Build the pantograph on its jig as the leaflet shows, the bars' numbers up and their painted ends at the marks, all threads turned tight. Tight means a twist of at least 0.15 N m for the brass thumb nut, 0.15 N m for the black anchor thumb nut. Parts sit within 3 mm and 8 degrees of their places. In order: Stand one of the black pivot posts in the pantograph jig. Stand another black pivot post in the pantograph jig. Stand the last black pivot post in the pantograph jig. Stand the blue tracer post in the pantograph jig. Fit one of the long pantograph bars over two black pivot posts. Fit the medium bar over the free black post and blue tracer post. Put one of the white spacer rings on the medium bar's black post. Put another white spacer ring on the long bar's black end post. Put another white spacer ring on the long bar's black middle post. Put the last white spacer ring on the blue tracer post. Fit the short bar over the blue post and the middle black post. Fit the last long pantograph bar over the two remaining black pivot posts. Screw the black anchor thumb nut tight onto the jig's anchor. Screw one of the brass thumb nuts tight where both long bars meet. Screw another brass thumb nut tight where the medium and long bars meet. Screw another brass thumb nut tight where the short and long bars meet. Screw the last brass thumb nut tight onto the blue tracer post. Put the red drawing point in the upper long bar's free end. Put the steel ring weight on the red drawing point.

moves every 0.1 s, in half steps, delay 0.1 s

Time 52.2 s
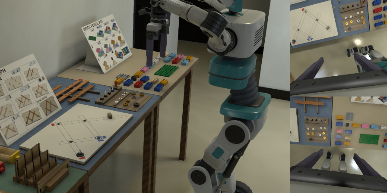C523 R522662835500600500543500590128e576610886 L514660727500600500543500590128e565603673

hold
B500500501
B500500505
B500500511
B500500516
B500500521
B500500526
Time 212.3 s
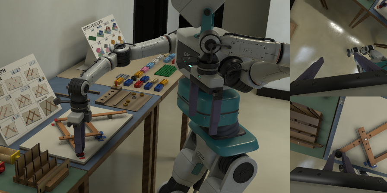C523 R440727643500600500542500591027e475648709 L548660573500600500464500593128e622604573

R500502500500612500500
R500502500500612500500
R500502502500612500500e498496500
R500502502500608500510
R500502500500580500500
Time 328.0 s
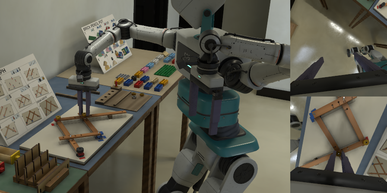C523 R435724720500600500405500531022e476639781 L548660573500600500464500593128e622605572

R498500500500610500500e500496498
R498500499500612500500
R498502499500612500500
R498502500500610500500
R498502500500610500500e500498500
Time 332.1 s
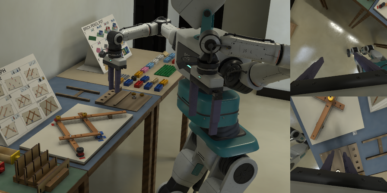C523 R466714772499600500427500568036e523644819 L548660573500600500464500593128e622605572

R541500564500410500500
R541502566502410500500
R541502568502410500500
R541500568501410498500e570510499
R541500568501410498500e567512496
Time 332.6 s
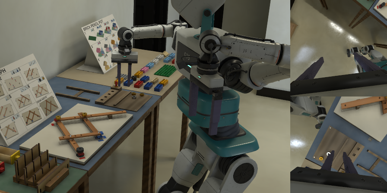C523 R478715790500600500400500490036e544648821 L548660573500600500464500593128e622605572

R539500565500412500500e562506493
R536508561500418500500e558502492
R532518554500428500500e545502491
R524534537502450500500
R514546521502472500500
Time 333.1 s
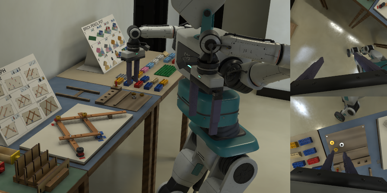C523 R487717806500600499433500426036e561650819 L548659573500600500464500593128e622605572

R504540509500486500500
R501526504
R500512500
hold
hold
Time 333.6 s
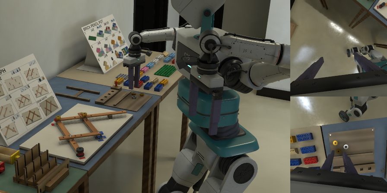C523 R488725808500600500440500420036e562650819 L548660573500600500464500593128e622605572

R500500500
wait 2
R502510500
R502522501
R500534502e500508500
R498540500e498510500
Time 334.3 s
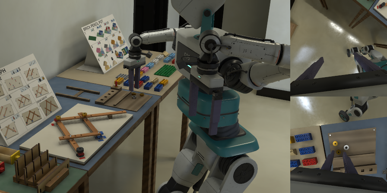C523 R489728808500600500440500420036e562650819 L548660573500600500464500593128e622605572

R500532500
R500520500
hold
R500502500
hold
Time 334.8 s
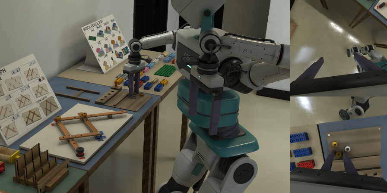C523 R489734808500600500440500420036e561651819 L548660573500600500464500593128e622605572

R500500500500500500464
hold
hold
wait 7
R500486500
R500470498
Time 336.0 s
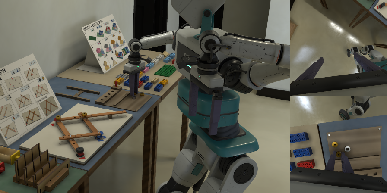C523 R489734808500600500440500420022e562651819 L548660573500600500464500593128e622605572

R496446493500498500500e502498500
R491426482500494500500e496496501
R481428455500488500500e477496506
R470442429500482500500
R456466406500474498500
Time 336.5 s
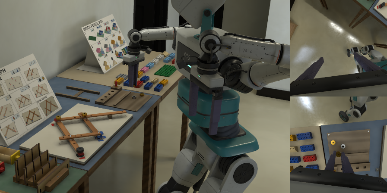C523 R487719803499600500444500417022e560650819 L548660573500600500464500593128e622605572

R450488391500470498500
R449498385500470500500
R449500385498470500500
R448500383498468500500
R448500383498468500500
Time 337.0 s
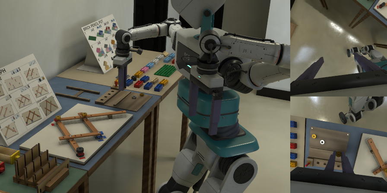C523 R474715775500600501468501405022e532645821 L548660573500600500464500593128e622605572

R448500383498468500500
R447500385498470500500
R447500385499470502500e388478429
R448498383499468502500e396474421
R447498383499468502500
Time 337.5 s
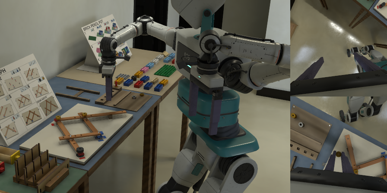C523 R459715743501600501497501400022e498640806 L548659573500600500464500593128e622605572

R447500385498468500500
R447500385498470500500
R447498383499470502500
R448498383499468502500
R447500385499468502500e458496387
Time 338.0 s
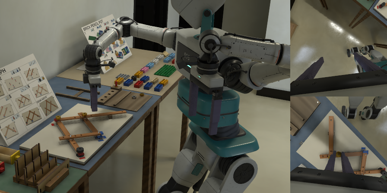C523 R445715711501600501527500404022e475636778 L548659573500600500464500593128e622605572

R447500385499468502500 Le501496504
R446498388499470502500
R452500398499472502500
R458504414499476502500
R468516438499482502500
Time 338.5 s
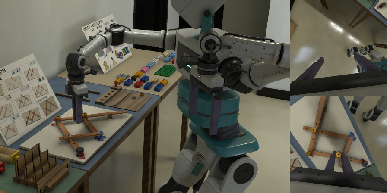C523 R432715680501600501553500415022e466638745 L548660573500600500464500593128e622604573

R478532462499488502500
R487532482
R493524496
hold
R500504502
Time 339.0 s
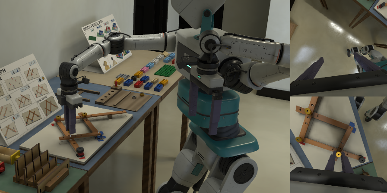C523 R427721670500600500561500421022e467643732 L548660573500600500464500593128e622604573

hold
hold
hold
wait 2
R498500499
hold
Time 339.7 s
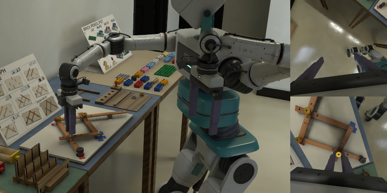C523 R427722670500600500561500421022e467643733 L548660573500600500464500593128e622604573

R500502498
R500504500
R500506500
R500506500
R500508500
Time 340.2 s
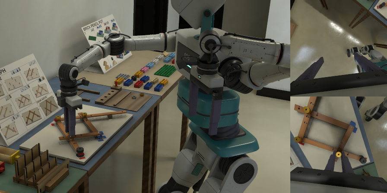C523 R427723670500600500561500421022e467644732 L548660573500600500464500593128e622604573

R500508500
R500506500
hold
R500502500
hold
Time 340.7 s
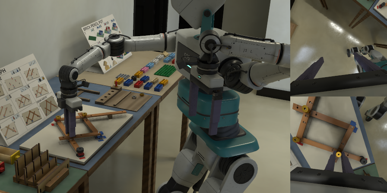C523 R427724670500600500561500421022e467645732 L548660573500600500464500593128e622604573

hold
R498500500500546500500e499496496
R498500500500594500500
R498500500500610502500
R498500500500610502500e500490502
R498500500500610500500
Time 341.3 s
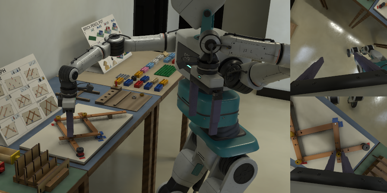C523 R427724670500600500500500400022e467644732 L548660573500600500464500593128e622604573

R498500500500612500500
R500500500500612500500
R500500500500610502500e500492498 Le500502500
R500500500500610500500
R498500500500612500500
